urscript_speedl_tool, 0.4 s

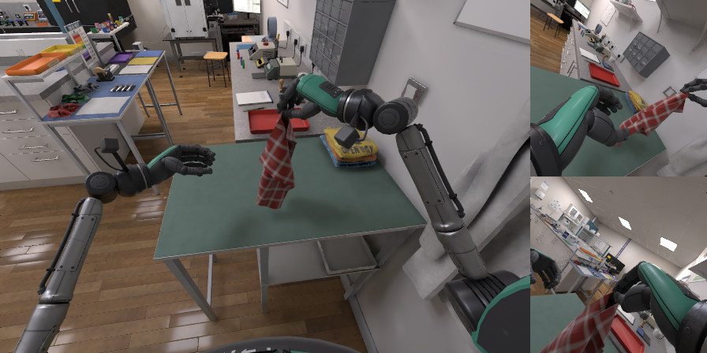R 44 238 443, -52 71 48, -53 -70 48, 0, tips 13 46 122, 19 56 126, 4 54 125, -12 48 122, -27 50 109. L -143 356 405, 97 25 6, 6 0 -100, 40, tips 15 -19 124, 21 -74 126, 4 -75 126, -13 -75 122, -28 -77 110. Base. Head -8 45. Camera 1509, 0 71 71, 100 0 0

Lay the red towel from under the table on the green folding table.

speedl(in_tool([0.006, 0.011, 0.006, 0.00, 0.29, -0.30]), a=5) # right
rq_move(255) # right
set_thumb([0.000, 0.000, 0.000]) # right
set_index([0.000, 0.000, 0.000]) # right
set_middle([0.000, 0.000, 0.000]) # right
set_ring([0.000, 0.000, 0.000]) # right
set_little([0.000, 0.000, 0.000]) # right
speedl(in_tool([-0.002, -0.016, 0.044, -0.20, 0.10, 0.04]), a=5) # left
rq_move(148) # left
set_thumb([0.000, 0.000, 0.000]) # left
set_index([0.000, 0.000, 0.000]) # left
set_middle([0.000, 0.000, 0.000]) # left
set_ring([0.000, 0.000, 0.000]) # left
set_little([0.000, 0.000, 0.000]) # left
set_base([0.000, 0.000, 0.000])
set_head([0.00, 0.00])
